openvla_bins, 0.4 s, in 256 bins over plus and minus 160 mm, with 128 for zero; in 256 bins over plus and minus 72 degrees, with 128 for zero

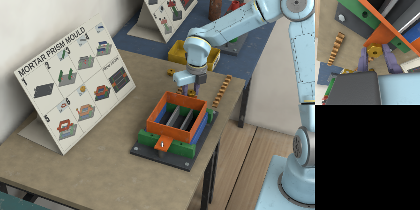R 127 -47 1684, -2 78 62, -90 26 -35, 32. Camera 1893, 2 -78 -63

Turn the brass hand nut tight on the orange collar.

128 134 120 127 192 179 74
